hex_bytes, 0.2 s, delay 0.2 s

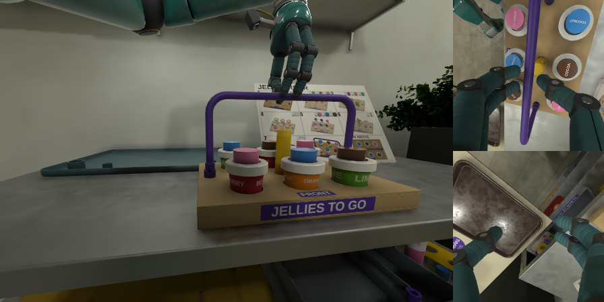R 372 -117 2, 0 100 0, -74 0 68, 67, tips 0 -43 145, 12 42 146, -12 42 147. L 104 -59 299, -8 96 -28, -17 26 95, 20, tips 0 19 146, 12 -18 147, -12 -18 147. Base. Head 43 9. Camera 123, 0 16 99, 100 0 0

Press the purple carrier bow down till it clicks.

800800800800800800765800800800800800800800800800800800800800800800E5F8007B9800800842801800847800800800800800800
